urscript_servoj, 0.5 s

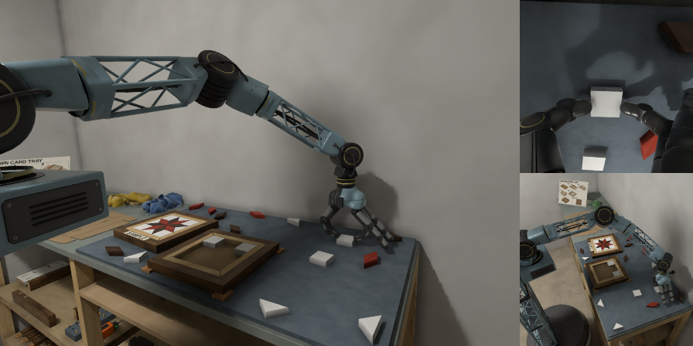R joints 12 77 -43 65 52 56 44, 768 -463 29, -1 -2 -100, -23 -97 2, 43, tips 0 -35 158, 30 125 157, 0 32 160, -30 124 157. Torso joints 666. Base. Camera -181 -535 420, 92 36 -17, 36 -93 -4
servoj([0.2054, 1.3471, -0.7559, 1.1282, 0.9045, 0.9797, 0.7724])
rq_move(182)
set_thumb([0.000, -0.035, 0.158])
set_index([0.030, 0.125, 0.157])
set_middle([0.000, 0.032, 0.160])
set_ring([-0.030, 0.124, 0.157])
set_torso([0.666])
set_base([0.000, 0.000, 0.0000])

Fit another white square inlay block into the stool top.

servoj([0.1932, 1.3278, -0.7774, 1.1438, 0.9129, 0.9977, 0.7646])
rq_move(208)
set_thumb([0.000, -0.033, 0.157])
set_index([0.030, 0.115, 0.165])
set_middle([0.000, 0.027, 0.158])
set_ring([-0.030, 0.117, 0.164])
